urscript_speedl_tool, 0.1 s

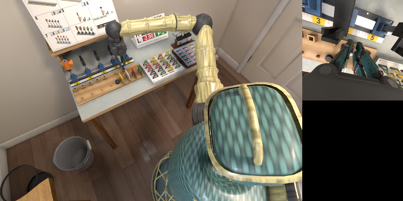R -200 756 736, -1 100 -1, 87 1 49, 13. Base. Camera 817, -1 86 51, 100 1 0

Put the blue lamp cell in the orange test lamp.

speedl(in_tool([-0.001, -0.004, -0.053, 0.00, 0.00, 0.00]), a=5)
rq_move(255)
set_base([0.000, 0.000, 0.00])
